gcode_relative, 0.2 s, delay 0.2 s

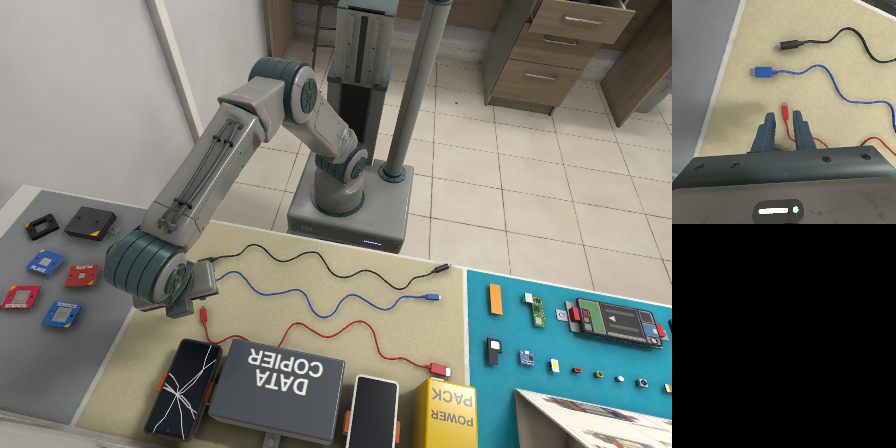R 550 -171 88, -22 -13 -97, -49 87 0, 22. Base. Camera 755 96 700, -56 -7 -82, -22 97 6

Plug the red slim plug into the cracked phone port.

G91 G1 X2.2 Y0.4 Z-23.5 A0.0 B0.1 C-0.2 S22.1
